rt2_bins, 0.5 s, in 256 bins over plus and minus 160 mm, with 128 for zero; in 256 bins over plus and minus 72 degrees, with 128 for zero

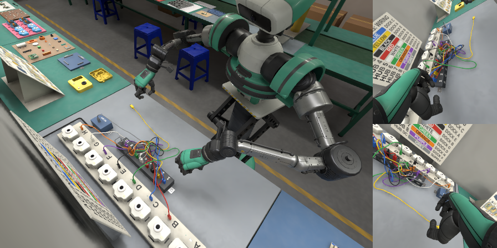R 477 -225 138, 0 0 -100, 98 19 0, 14, tips 18 27 106, 17 68 108, 6 44 74, -10 41 66, -21 39 59. L 486 212 128, 1 1 -100, -80 60 0, 12, tips 17 -28 107, 18 -65 108, 6 -44 74, -10 -40 66, -21 -39 60. Base. Camera 720 515 796, -37 -56 -74, -86 50 6

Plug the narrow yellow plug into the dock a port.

0 128 128 128 128 128 128 217 128 128 128 128 128 128 128 128 128 128 128 128 128 128 128 128 128 128 128 128 128 222 128 128 128 128 128 128 128 128 128 128 128 128 128 128 128 129 140 116
